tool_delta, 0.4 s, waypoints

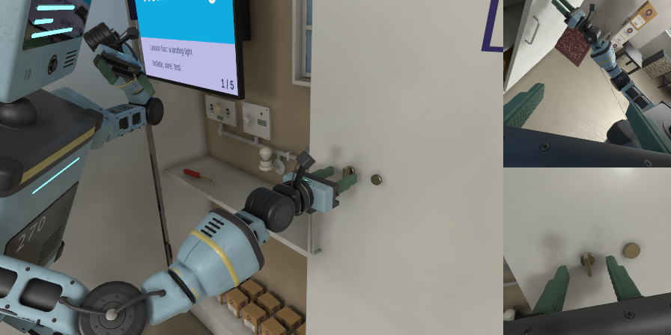R 177 350 745, 76 0 65, 65 -1 -76, 50. L -309 177 957, 53 50 -68, -53 -44 -73, 110. Camera 1425, -2 40 92, 100 4 0

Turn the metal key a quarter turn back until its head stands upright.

R500500423 L500500500
